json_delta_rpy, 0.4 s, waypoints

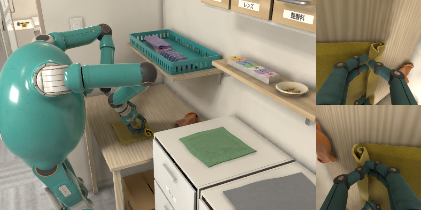R 401 -44 34, 53 8 -84, -85 0 -53, 0, tips 0 -5 142, 12 1 143, -12 8 146. L 405 110 34, 53 -8 -85, 85 0 53, 0, tips 0 9 144, 12 -8 145, -12 -8 145. Base. Camera -68 -1414 868, 34 83 -43, 92 -39 -3

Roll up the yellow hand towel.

{"right": {"position": {"x": -5.5, "y": -0.3, "z": -0.2}, "rotation": {"roll": -0.1, "pitch": 1.2, "yaw": 0.0}, "thumb": {"thumb_x": 0.0, "thumb_y": 9.6, "thumb_z": -5.0}, "index": {"index_x": 0.0, "index_y": -3.0, "index_z": -0.9}, "middle": {"middle_x": 0.0, "middle_y": -11.1, "middle_z": -5.1}}, "left": {"position": {"x": -5.3, "y": 0.0, "z": -0.2}, "rotation": {"roll": -0.1, "pitch": 1.2, "yaw": 0.0}, "thumb": {"thumb_x": 0.0, "thumb_y": -11.6, "thumb_z": -5.6}, "index": {"index_x": 0.0, "index_y": 9.0, "index_z": -3.8}, "middle": {"middle_x": 0.0, "middle_y": 7.9, "middle_z": -2.9}}, "base": {"forward": -0.2, "left": -0.1, "turn_left": 0.0}}
